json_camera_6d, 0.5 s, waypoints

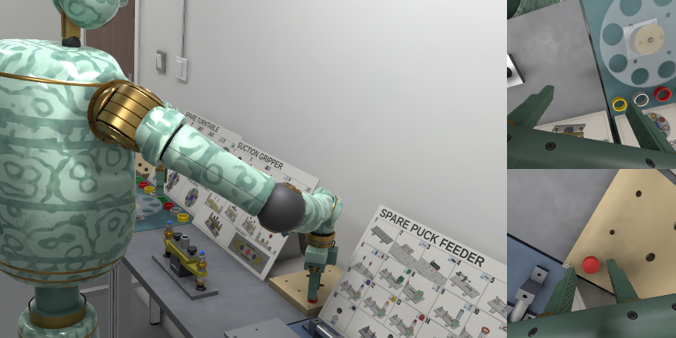R 144 287 1444, -7 95 30, 23 -27 93, 43. L -271 47 1793, -7 95 30, -5 -30 95, 100. Base. Camera 741, 7 -95 -30
{"right": {"position": [0.144, 0.287, 1.444], "rotation": [-0.970, -0.136, 0.203, 0.234, -0.273, 0.933], "gripper": 0.043}, "left": {"position": [-0.271, 0.047, 1.793], "rotation": [-0.996, -0.052, -0.067, -0.049, -0.302, 0.952], "gripper": 0.100}, "base": [0.000, 0.000, 0.000]}

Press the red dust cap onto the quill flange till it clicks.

{"right": {"position": [0.142, 0.302, 1.450], "rotation": [-0.970, -0.136, 0.203, 0.233, -0.273, 0.933], "gripper": 0.019}, "left": {"position": [-0.271, 0.047, 1.793], "rotation": [-0.996, -0.052, -0.067, -0.049, -0.302, 0.952], "gripper": 0.100}, "base": [0.000, 0.000, 0.000]}
